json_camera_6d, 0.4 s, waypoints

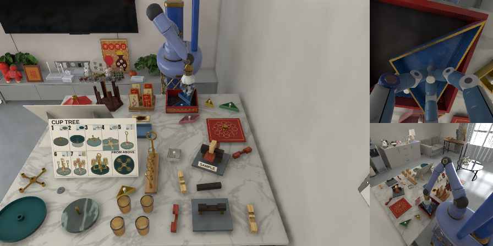R 21 -205 1699, 0 75 66, 95 20 -23, 8, tips 0 -14 146, 11 6 146, -8 4 146. Base. Camera 1027, 0 -77 -64
{"arm": {"position": [0.021, -0.205, 1.699], "rotation": [0.303, -0.632, 0.713, 0.953, 0.200, -0.227], "gripper": 0.008, "thumb": [0.000, -0.014, 0.146], "index": [0.011, 0.006, 0.146], "middle": [-0.008, 0.004, 0.146]}, "base": [0.000, 0.000, 0.000]}

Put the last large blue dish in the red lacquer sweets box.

{"arm": {"position": [0.044, -0.192, 1.706], "rotation": [0.132, -0.656, 0.743, 0.991, 0.093, -0.094], "gripper": 0.000, "thumb": [0.000, -0.001, 0.139], "index": [-0.006, -0.005, 0.135], "middle": [0.007, -0.004, 0.135]}, "base": [0.000, 0.000, 0.000]}
